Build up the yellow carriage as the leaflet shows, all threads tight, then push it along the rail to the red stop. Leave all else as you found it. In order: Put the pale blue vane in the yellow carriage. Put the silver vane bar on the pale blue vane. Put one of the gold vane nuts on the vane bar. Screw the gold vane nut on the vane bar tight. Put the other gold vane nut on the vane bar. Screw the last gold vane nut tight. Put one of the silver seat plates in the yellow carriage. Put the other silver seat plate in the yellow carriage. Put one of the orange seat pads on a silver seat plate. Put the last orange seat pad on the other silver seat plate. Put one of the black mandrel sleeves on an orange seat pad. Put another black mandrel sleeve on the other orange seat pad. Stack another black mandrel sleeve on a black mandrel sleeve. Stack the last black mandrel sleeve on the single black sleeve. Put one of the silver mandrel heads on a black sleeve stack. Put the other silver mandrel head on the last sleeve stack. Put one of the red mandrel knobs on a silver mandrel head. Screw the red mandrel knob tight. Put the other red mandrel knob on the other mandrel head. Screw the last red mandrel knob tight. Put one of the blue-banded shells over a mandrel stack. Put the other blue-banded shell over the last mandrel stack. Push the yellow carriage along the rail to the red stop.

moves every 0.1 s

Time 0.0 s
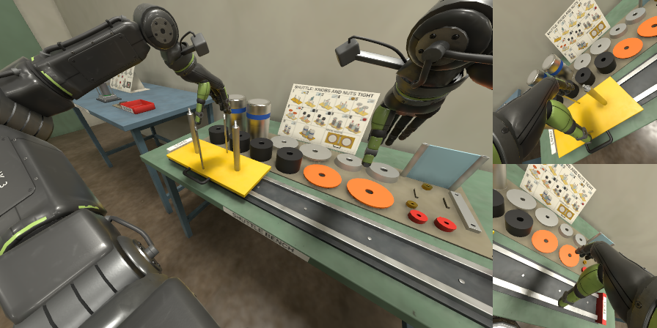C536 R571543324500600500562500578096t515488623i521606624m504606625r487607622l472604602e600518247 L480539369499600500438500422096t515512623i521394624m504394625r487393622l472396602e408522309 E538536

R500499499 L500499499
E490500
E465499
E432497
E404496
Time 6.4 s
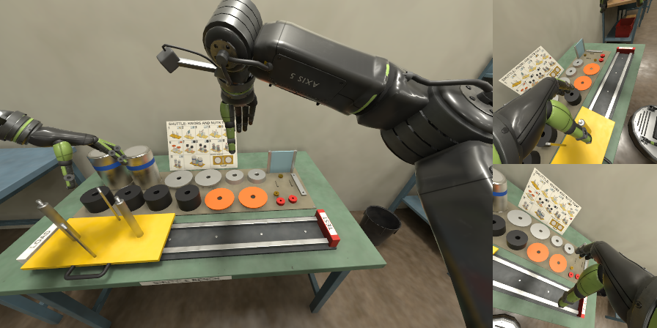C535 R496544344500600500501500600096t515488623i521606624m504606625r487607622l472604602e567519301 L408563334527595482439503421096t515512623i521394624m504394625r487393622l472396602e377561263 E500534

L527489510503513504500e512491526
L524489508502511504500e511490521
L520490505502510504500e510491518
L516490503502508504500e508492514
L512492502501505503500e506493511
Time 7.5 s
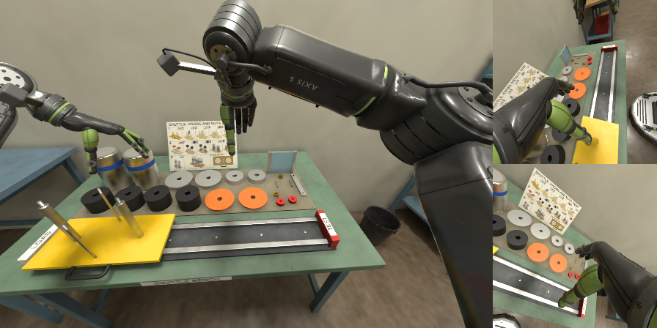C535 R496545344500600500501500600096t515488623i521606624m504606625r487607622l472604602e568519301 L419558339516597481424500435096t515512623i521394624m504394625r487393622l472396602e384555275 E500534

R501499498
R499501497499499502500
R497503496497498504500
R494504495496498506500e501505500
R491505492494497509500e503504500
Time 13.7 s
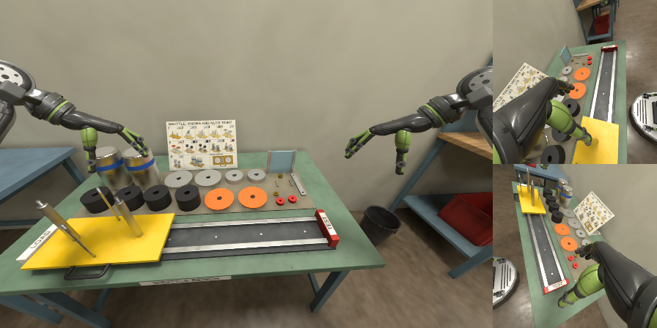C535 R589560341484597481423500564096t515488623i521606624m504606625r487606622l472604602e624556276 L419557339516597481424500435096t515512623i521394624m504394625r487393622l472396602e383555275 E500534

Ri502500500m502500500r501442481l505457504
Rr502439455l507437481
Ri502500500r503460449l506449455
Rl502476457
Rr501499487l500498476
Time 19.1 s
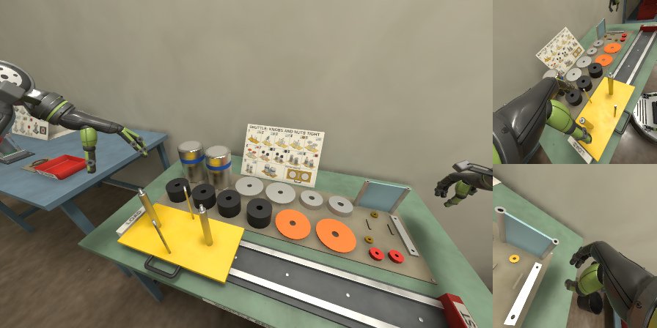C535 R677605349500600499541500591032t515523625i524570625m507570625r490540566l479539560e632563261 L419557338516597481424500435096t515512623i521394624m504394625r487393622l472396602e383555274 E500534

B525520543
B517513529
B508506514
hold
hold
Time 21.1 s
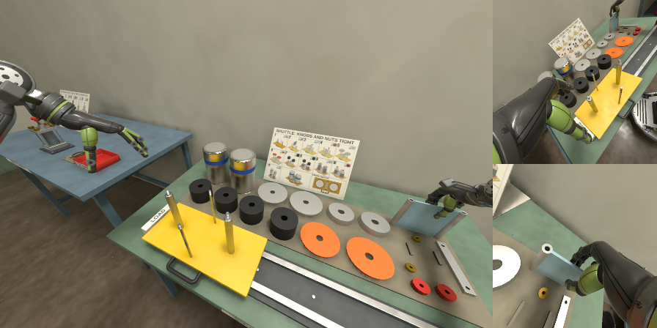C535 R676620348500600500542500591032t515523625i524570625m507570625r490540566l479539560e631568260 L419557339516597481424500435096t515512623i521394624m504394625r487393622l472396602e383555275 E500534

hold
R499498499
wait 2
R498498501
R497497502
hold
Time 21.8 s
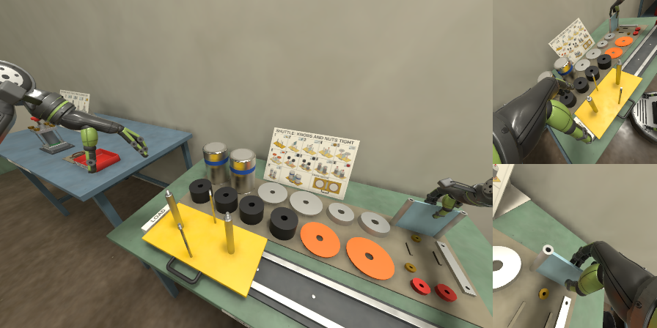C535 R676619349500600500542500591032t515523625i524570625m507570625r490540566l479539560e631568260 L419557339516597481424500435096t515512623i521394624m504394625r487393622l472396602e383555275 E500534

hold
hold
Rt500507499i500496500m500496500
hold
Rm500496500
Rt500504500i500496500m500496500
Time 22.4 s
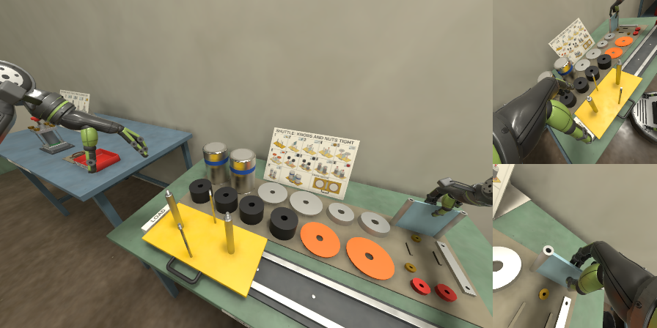C535 R676619349500600500542500591022t515529624i524566625m507566625r490540566l479539560e631568260 L419557339516597481424500435096t515512623i521394624m504394625r487393622l472396602e383555275 E500534

Rt500503500i500496500m500496500
Ri500496500m500496500
Rt500503500i500496500m500496500
Rt500503500i500496500m500496500
Rt500504500i500496500m500496500
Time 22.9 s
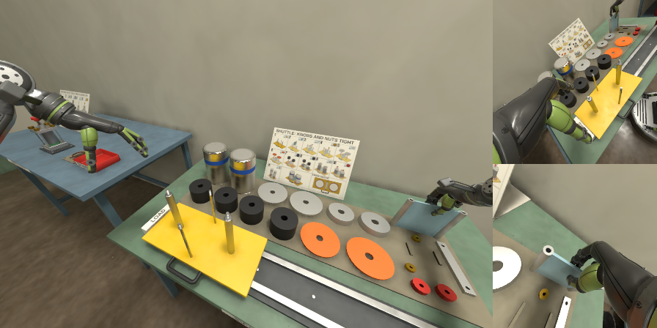C535 R676619349500600500542500591013t515533624i524560625m507560625r490540566l479539560e631568260 L419557339516597481424500435096t515512623i521394624m504394625r487393622l472396602e383555275 E500534

Rt500504500i500496500m500496500
Rt500504500i500496500m500496500
Rt500504500i500496500m500496500
Rt500504500i500495500m500495500
Rt500501500i500499500m499500500
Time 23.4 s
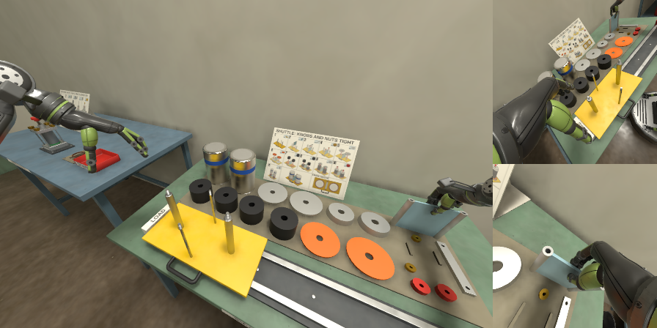C535 R676619349500600500542500591004t515537625i524555626m507555625r490540566l479539560e631568260 L419557339516597481424500435096t515512623i521394624m504394625r487393622l472396602e383555275 E500534

Rt500506498i499498499m499498499r500501499l500500499
Rt501511496i498497498m499497498r500500497l501500497
Rt501513495i498495498m500494497
Rt501511496i499494498r500500497
Rt501511496i499493498m500493497r500500497l501500497
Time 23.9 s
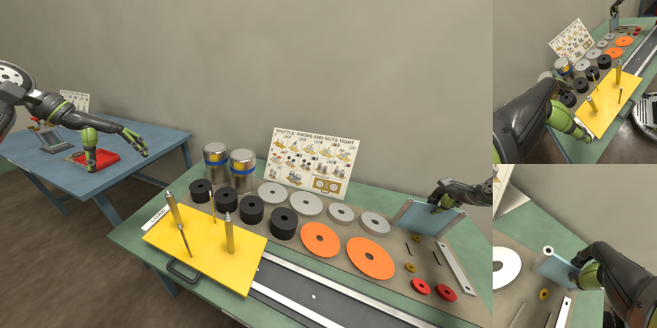C535 R676619349500600500542500591002t515539624i523555625m507555625r490540563l479539557e631568260 L419557339516597481424500435096t515512623i521394624m504394625r487393622l472396602e383555275 E500534

Rr500500497
Rr500500497
Rt501512496r500500497l500500498
hold
R499492499
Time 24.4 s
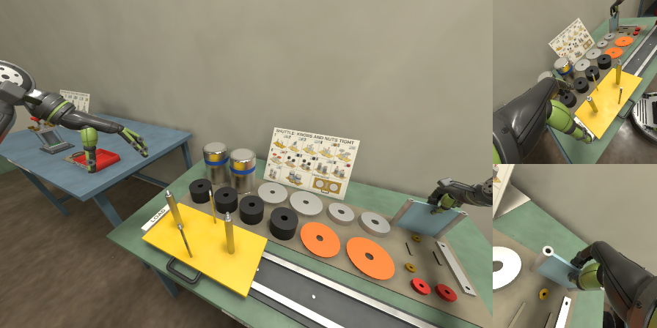C535 R676619349500600499542500591002t515538624i523555625m507555625r491540559l479539554e631568260 L419557339516597481424500435096t515512623i521394624m504394625r487393622l472396602e383555275 E500534

R499482499r499501498l500501498
R498470499501500500500
R495459498
R488457497500498500500
R478461497500495500500r500502499l500501499
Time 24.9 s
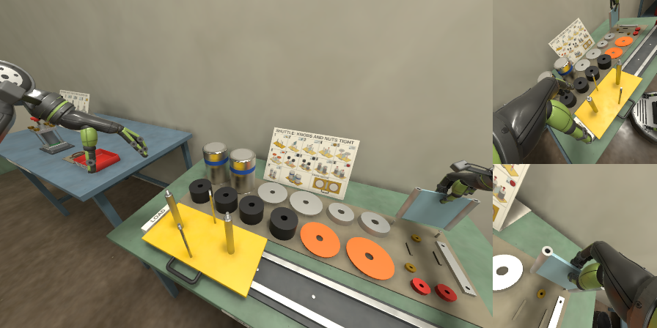C535 R672602349500600500540500592002t515538624i523555626m507555625r490540557l479540552e633564258 L418557339516597482424500435096t515512623i521394624m504394625r487393622l472396602e383555275 E500534

R467469497500493500500
R457476496500491500500
R451481496500489500500
R448483496500489501500
R447484495500489501500
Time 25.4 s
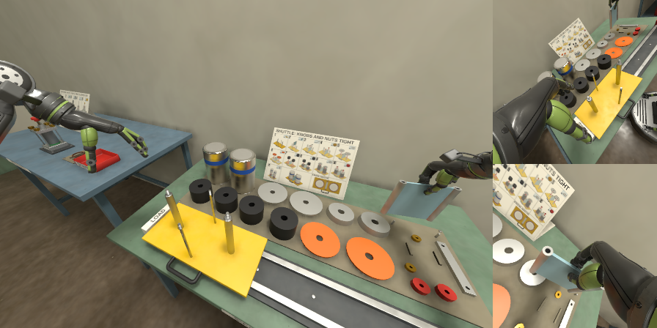C535 R648592347500600500523500597002t515538624i523555626m507555625r490542556l478541551e635561251 L419557339516597481424500435096t515512623i521394624m504394625r487393622l472396602e383555275 E500534

R447484495500489500500
R447484495500488500500e501495499
R447484496500488501500
R448484496500489501500
R447484496500489501500
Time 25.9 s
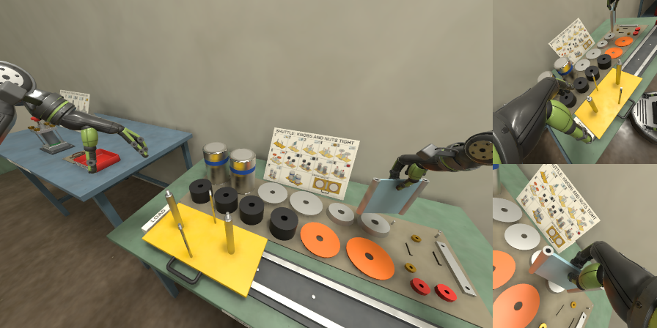C535 R619584345500600500502500600002t515538624i523555625m507555625r490542556l478541551e636559250 L419558339516597481424500435096t515512623i521394624m504394625r487393622l472396602e383555275 E500534

R447484495500489501500
R448484495500488500500
R448484495500488500500
R448484495500489501500e492500523
R448484495499489500500e491497525
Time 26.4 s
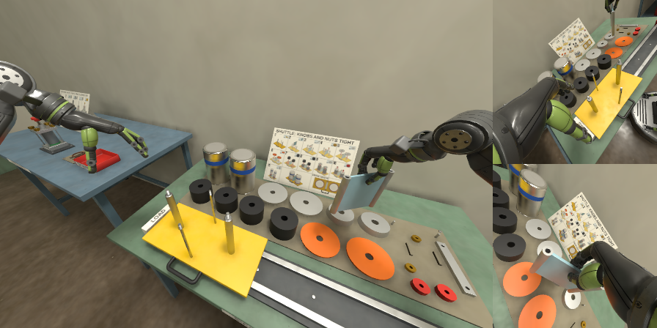C535 R591577343500600500480500598002t515538624i523555626m507555625r490542556l478541551e633560259 L419558339516597481424500435096t515512623i521394624m504394625r487393622l472396602e383555275 E500534

R448484495499489500500e489498527
R448484495500489500500
R449484495500489501500
R449485495500489501500
R448485495500488500500
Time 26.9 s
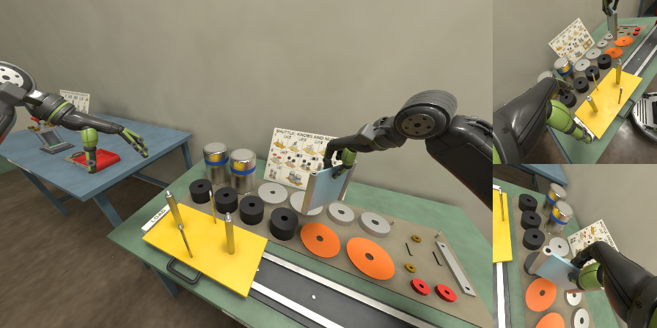C535 R562569341500600500460500591002t515538624i523555626m507555625r490542556l478541551e625559275 L419558339516597481424500435096t515512623i521394624m504394625r487393622l472396602e383555275 E500534

R448484495500488500500
R449484495500489500500
R449485495500489500500
R449485495500489501500
R450484495500489501500e467487526
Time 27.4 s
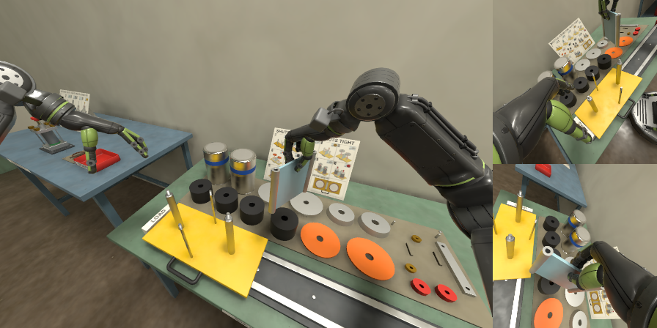C535 R534562339500600500441500581002t515538624i523555626m507555625r490542556l478541551e609555293 L419558339516597481424500435096t515512623i521394624m504394625r487393622l472396602e383555275 E500534

R450484494500489501500e465485524
R449484494501489500500
R449485495501489500500
R450485495500489501500
R450484495500489501500
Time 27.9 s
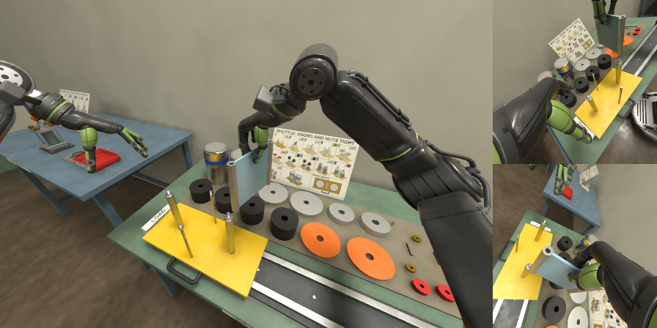C535 R505554336500600499425500566002t515538624i523555626m507555625r490542556l478541551e588547304 L419558339516597481424500435096t515512623i521394624m504394625r487393622l472396602e384555275 E500534

R450484494501489501500
R451485494501489501500
R451486495500489500500
R452487495500489500500
R457493495501491501500
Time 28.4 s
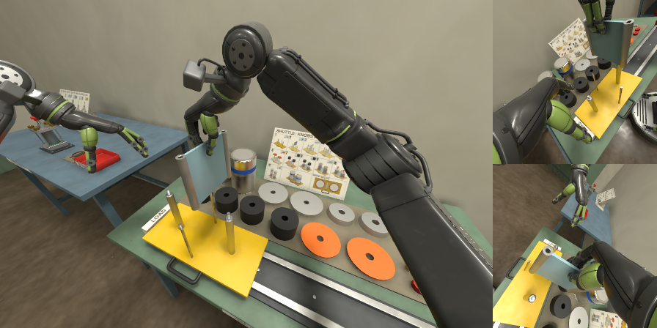C535 R478547334500600499413501549002t515538624i523555625m507555625r490542556l478541551e563540309 L419558339516597481424500435096t515512623i521394624m504394625r487393622l472396602e384555275 E500534

R465503496501493501500
R476513497500494501500e482504500
R486520497500496501500
R494522498
R498519499
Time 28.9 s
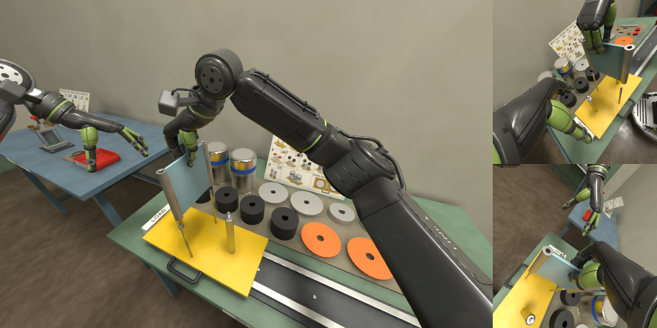C535 R467557334500600500409500542002t515538624i523555626m507555625r490542556l478541551e555543309 L419557339516597481424500435096t515512623i521394624m504394625r487393622l472396602e384554275 E500534

R500513499
R501505498
hold
hold
hold
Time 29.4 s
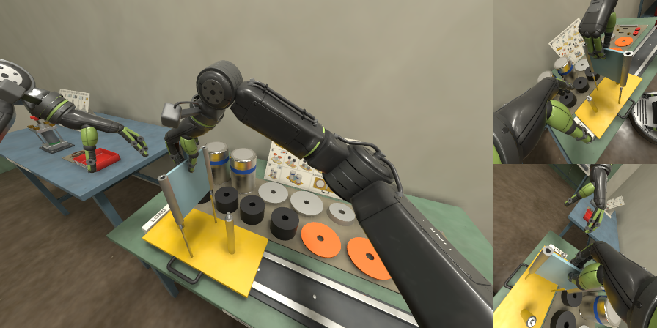C535 R467560333499600500409499542002t515538624i523555626m507555625r490542556l478541551e556546310 L419557339516597482424500435096t515512623i521394624m504394625r487393622l472396602e384554275 E500534

hold
hold
R503498499
hold
R503498498
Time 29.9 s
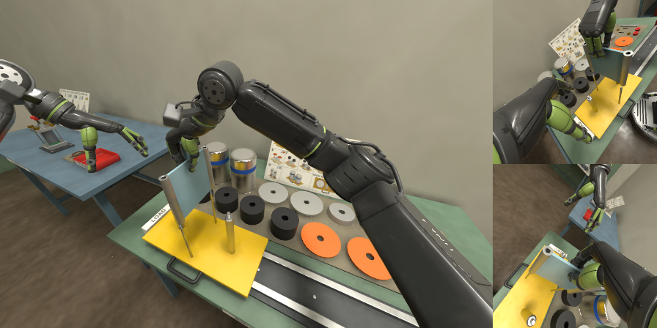C535 R468560334499600500409500542002t515538624i523555626m507555625r490542556l478541551e556546310 L419557339516597481424500435096t515512623i521394624m504394625r487393622l472396602e384554275 E500534

R502498498
hold
hold
R500501500
R499505501500499502500
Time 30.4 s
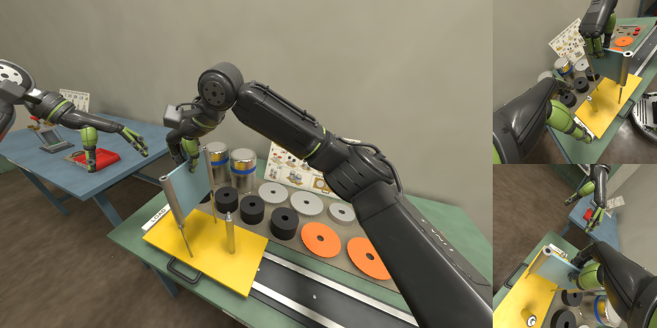C535 R467561334499600500409499542002t515538624i523555626m507555625r490542556l478541551e556546310 L419557339516597481424500435096t515512623i521394624m504394625r487393622l472396602e384554275 E500534

R499505500
R500501500501500501500
hold
hold
hold
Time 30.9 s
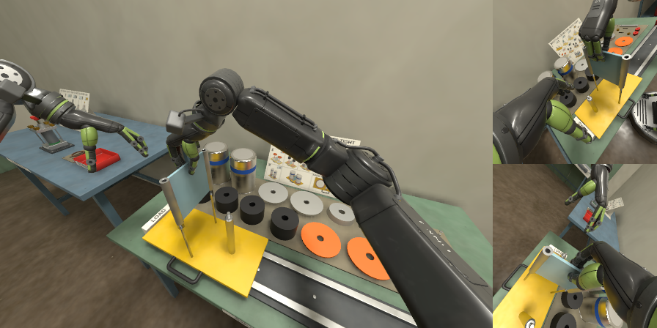C535 R467562334498600500409498542002t515538624i523555626m507555625r490542556l478541551e557548310 L419557339516597481424500435096t515512623i521394624m504394625r487393622l472396602e384554275 E500534

R501500499
R501502499500501501500t501511496m499493496r500501499l500501500
R501503499
R501503499
R501503498501500501500
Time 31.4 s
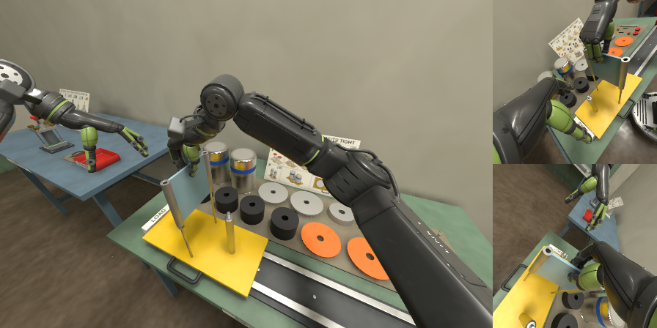C535 R467565334497600500410497543002t515538624i523554625m507554625r490543556l478542551e557550310 L419557339516597481424500435096t515512623i521394624m504394625r487393622l472396602e384554275 E500534

R501503498
R501504499
R501504499
R501502499
hold
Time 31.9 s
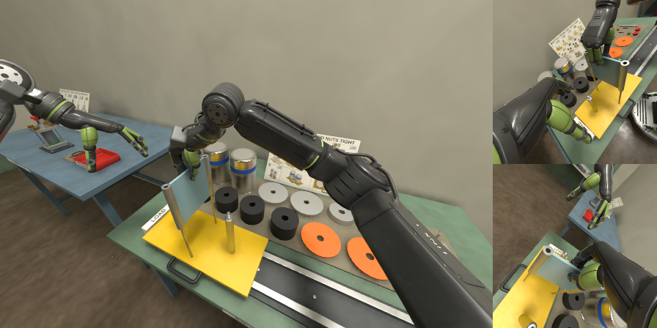C535 R467567334496600501410496543002t515538624i523554625m507554625r490543556l478542551e558552310 L419557339516597481424500435096t515512623i521394624m504394625r487393622l472396602e384554275 E500534

hold
R501499498t501513496m499495498
R501508499
R501518499
R502527499
R502533499
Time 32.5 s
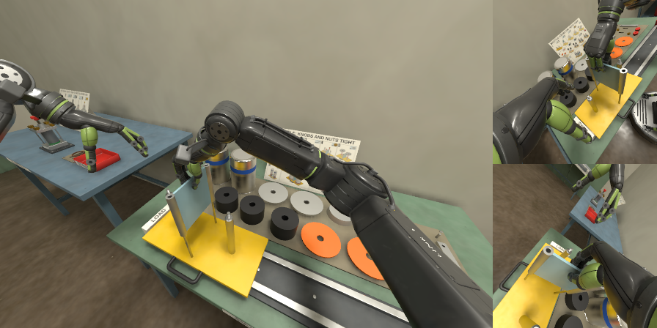C535 R467577334496600501410496543002t515538624i523555626m506555625r490543556l478542551e559557310 L419557339516597481424500435096t515512623i521394624m504394625r487393622l472396602e384554275 E500534

R501535499
R501535499
R501535499
R501535500
R501533500
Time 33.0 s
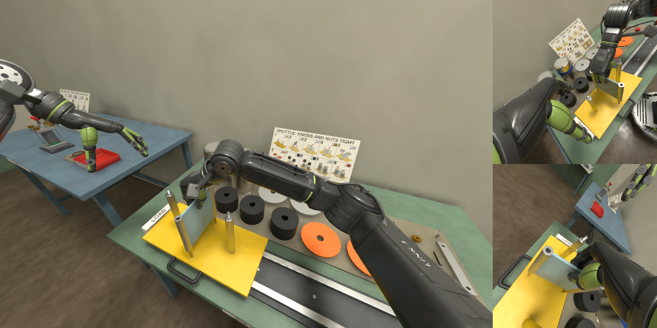C535 R466598334496600501409496542002t515538624i523555625m506555625r490543556l478542551e562570309 L419557339516597482424500435096t515512623i521394624m504394625r487393622l472396602e384554275 E500534

R501530500500501500500
R501523500
R501514500
R501509500
R501507500
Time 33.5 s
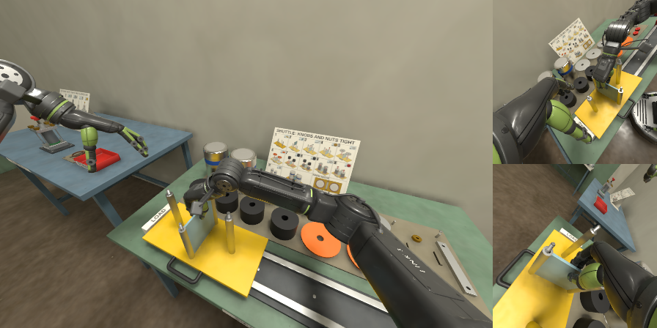C535 R466608334496600501410496543001t515538624i523554625m506555625r490543556l478542551e563577308 L419557339516597482424500435096t515512623i521394624m504394625r487393622l472396602e384554275 E500534

hold
hold
hold
R501498500500500500500
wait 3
R501500500t501508497i499496498m500496498
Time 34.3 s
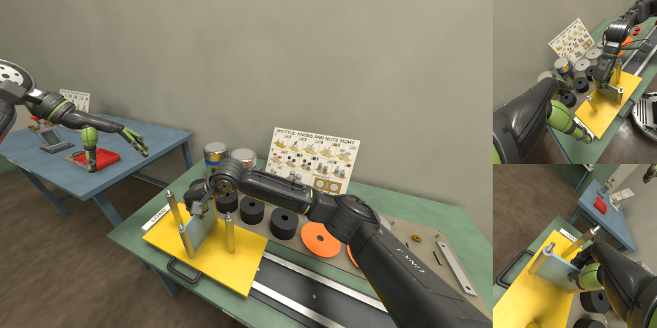C535 R466608334496600501410496543002t515538624i523554625m506555625r490543556l478542551e563577308 L419557339516597481424500435096t515512623i521394624m504394625r487393622l472396602e384554275 E500534

R501502500t500502500i500499500m500499500
R501503500t500499500i500502500m500502500
Rt500497500i500504500m500504500
R502502499t500494500i500508500m500507500r500499501l500500501
Rt500485499i500515500m500515500r500498504l500498504
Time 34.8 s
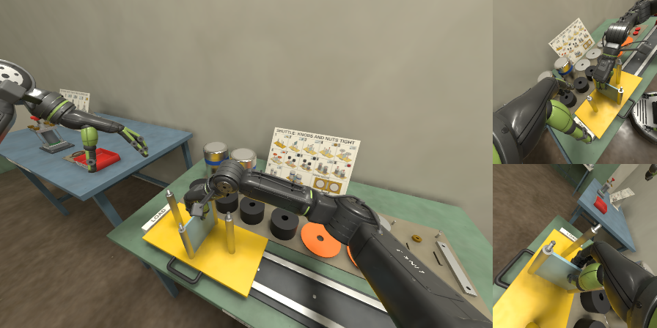C535 R467609334496600501410496543009t515534625i523558625m506558625r490543556l478542551e563577307 L419557339516597481424500435096t515512623i521394624m504394625r487393622l472396602e384554275 E500534

Rt500487499m500512500r500499504l500499503
R501498498t500492500r500499507l501498505
Rt500498500r500499505l500500503
Rt500501500r500500504l500500503
Rt500501500r500500502l500500502
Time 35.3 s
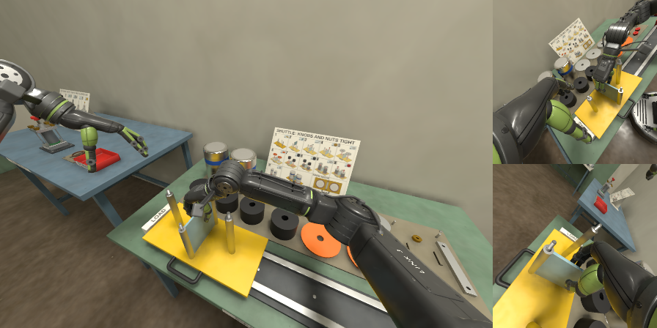C535 R467609334496600501410496543032t515523624i523570625m506570625r490541564l478540557e563578307 L419557339516597482424500435096t515512623i521394624m504394625r487393622l472396602e384554275 E500534

Rr500500502
Rl501499502
hold
R501498499
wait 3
R501488499
R501476499
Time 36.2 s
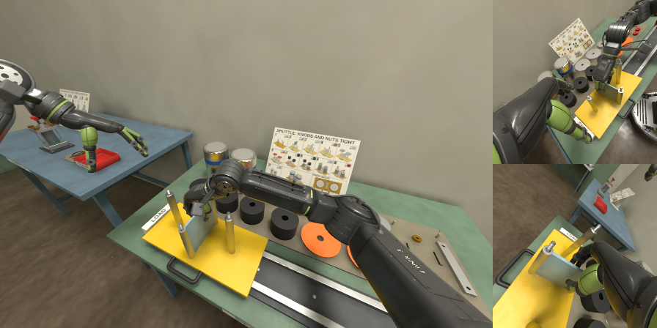C535 R467607334496600501410496543032t515523624i523570625m506570625r490541566l479539559e563577307 L419557339516597481424500435096t515512623i521394624m504394625r487393622l472396602e384554275 E500534

R503467499
R508465499
R520475500
R534490501500499499500
R545503502
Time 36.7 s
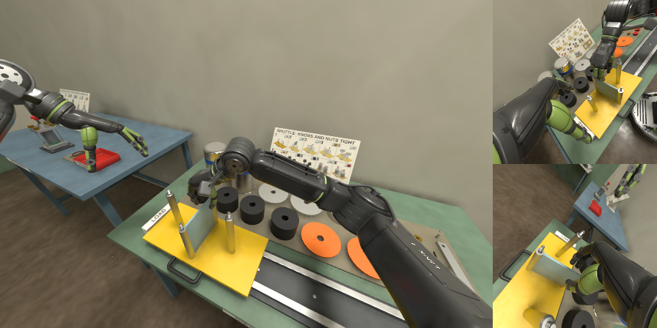C535 R475594335497600501410496543032t515523624i523571625m506570625r490541566l479539559e569570308 L419557339516597482424500435096t515512623i521394624m504394625r487393622l472396602e384554275 E500534

R550510503
R552513503e544509486
R552514503e544507483
R552514503
R552514503500499499500
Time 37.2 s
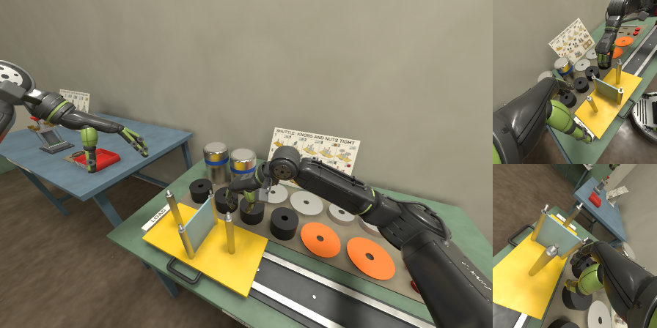C535 R502602337496600501409496542032t515523624i523571625m506570625r490541566l479539559e593576300 L419557339516597482424500435096t515512623i521394624m504394625r487393622l472396602e384555275 E500534

R552514503
R552513503
R553514503
R553514503
R552514503499499499500
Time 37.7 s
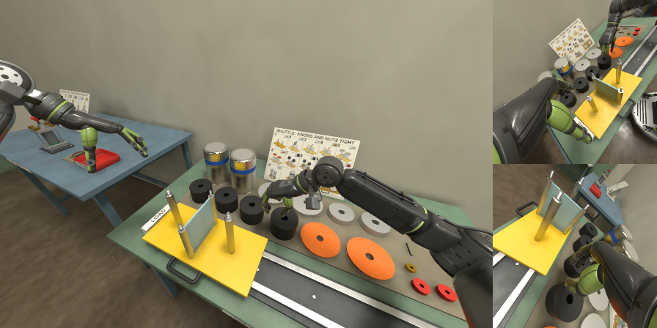C535 R531610339497600501409497541032t515523624i523571625m506570625r490541566l479539559e612579285 L419557339516597482424500435096t515512623i521394624m504394625r487393622l472396602e384555275 E500534

R552514503
R552514503500500499500
R552513503e519495477
R551513503e516494480
R552514503500499499500
